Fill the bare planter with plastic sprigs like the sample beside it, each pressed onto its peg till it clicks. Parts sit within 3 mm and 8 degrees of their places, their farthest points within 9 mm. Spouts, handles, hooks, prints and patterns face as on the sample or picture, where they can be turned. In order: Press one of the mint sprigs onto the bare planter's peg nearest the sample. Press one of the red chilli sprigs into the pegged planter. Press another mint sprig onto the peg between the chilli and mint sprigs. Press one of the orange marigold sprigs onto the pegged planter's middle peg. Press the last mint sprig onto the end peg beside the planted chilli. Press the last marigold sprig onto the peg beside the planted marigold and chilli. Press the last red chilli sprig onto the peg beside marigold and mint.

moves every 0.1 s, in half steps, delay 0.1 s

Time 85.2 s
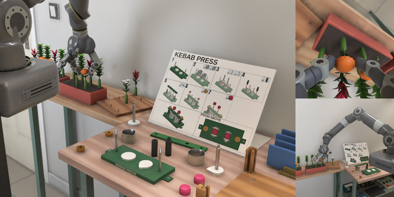C520 R429603635501595530402495519029t500473676i530608669m500525678r470609669e447477538

R502520499i500492505r500495503
Ri500492504r500494503
hold
hold
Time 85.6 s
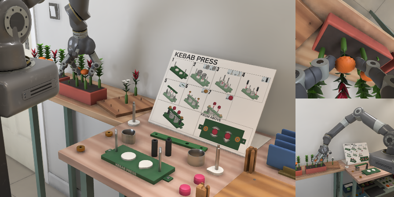C520 R429604635501595531402495519029t500473675i530598675m500525678r470602673e447478538

R499508498i500497501r500495502
R500500500
R500496500
R500492500
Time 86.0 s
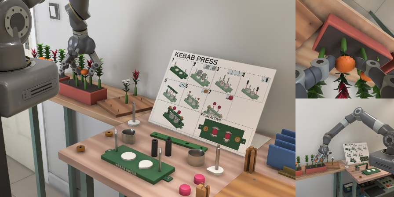C520 R429603635501595530402495519029t500473675i530595676m500525678r470597675e447477538

Rm500481494r500498501
R501492502502500499500
hold
hold
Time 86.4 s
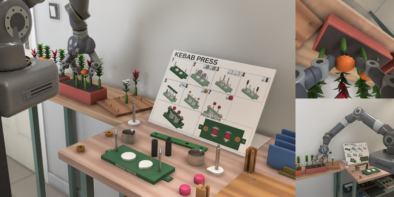C520 R429603635501595530402495519030t500472676i530595676m500525678r470595676e447477537

R501496502t500506498m500490497
R501498502t500501500m500500501r500501500
Rt500498500m500502500
Rt500497500m500503500
R500490500t500496499m500504499
R499478498t500492500i500509496m500508500r500508496
